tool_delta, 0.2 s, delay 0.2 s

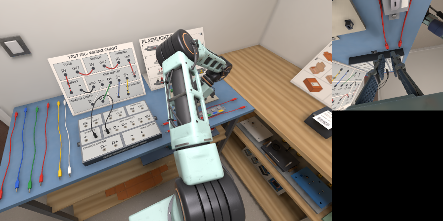R 61 600 535, -66 68 -31, 47 6 -88, 18. Base. Camera 683, 0 75 66, 100 0 0

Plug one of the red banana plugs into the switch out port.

R518501497499493508500 B500500500
